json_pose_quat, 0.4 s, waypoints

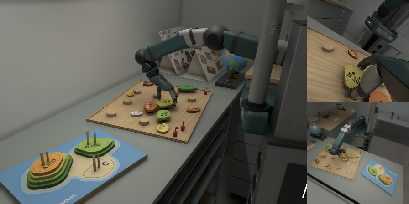R 246 516 35, 12 -7 -99, -47 -88 1, 70, tips 15 4 124, 21 90 125, 4 89 125. Base. Camera -888 308 541, 89 21 -40, 25 -97 3
{"arm": {"position": [0.246, 0.516, 0.035], "rotation": [0.022, 0.968, -0.239, 0.066], "gripper": 0.070, "thumb": [0.015, 0.004, 0.124], "index": [0.021, 0.090, 0.125], "middle": [0.004, 0.089, 0.125]}, "base": [0.000, 0.000, 0.000]}

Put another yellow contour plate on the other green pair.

{"arm": {"position": [0.246, 0.516, 0.036], "rotation": [0.021, 0.969, -0.238, 0.068], "gripper": 0.053, "thumb": [0.016, 0.027, 0.123], "index": [0.021, 0.076, 0.125], "middle": [0.004, 0.085, 0.125]}}
